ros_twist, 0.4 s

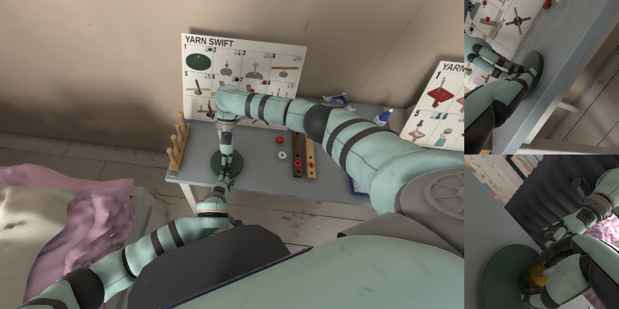R 433 -139 41, 0 0 -100, -91 41 0, 36, tips 13 15 105, 18 64 105, 3 64 105. L 323 -70 1, 10 11 -99, -86 51 -3, 25, tips 46 -87 63, 23 -120 80, 4 -129 85. Base. Camera 111 -16 671, 45 -20 -87, -33 -94 4

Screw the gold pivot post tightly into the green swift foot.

right_twist: {linear: {x: 0.004, y: 0.002, z: 0.000}, angular: {x: 0.01, y: 0.01, z: 1.43}}
right_gripper: {position: 0.033}
right_thumb: {thumb_x: 0.000, thumb_y: 0.006, thumb_z: 0.000}
right_index: {index_x: 0.000, index_y: -0.006, index_z: 0.000}
right_middle: {middle_x: 0.002, middle_y: -0.003, middle_z: 0.000}
left_twist: {linear: {x: 0.000, y: 0.000, z: 0.000}, angular: {x: 0.00, y: 0.00, z: 0.00}}
left_gripper: {position: 0.021}
left_thumb: {thumb_x: 0.000, thumb_y: 0.000, thumb_z: 0.000}
left_index: {index_x: -0.003, index_y: 0.002, index_z: 0.008}
left_middle: {middle_x: 0.001, middle_y: -0.001, middle_z: -0.002}
cmd_vel: {linear: {x: 0.000, y: 0.000}, angular: {z: 0.000}}
